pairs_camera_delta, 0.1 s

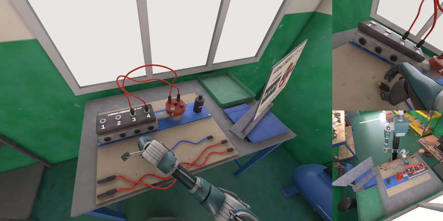R -122 211 669, -20 68 71, -28 -73 62, 32, tips 15 23 125, 24 70 125, 7 70 125, -10 40 66, -21 39 60. Base. Camera 681, 0 -67 -74

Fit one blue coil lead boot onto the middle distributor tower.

position x=+0 y=+8 z=+10 grip=+1 thumb thumb_x=+0 thumb_y=+0 thumb_z=+0 index index_x=+0 index_y=+0 index_z=+0 middle middle_x=+0 middle_y=+0 middle_z=+0 little little_x=+0 little_y=+0 little_z=+0 | base forward=+0 left=+0 turn_left=+0.0
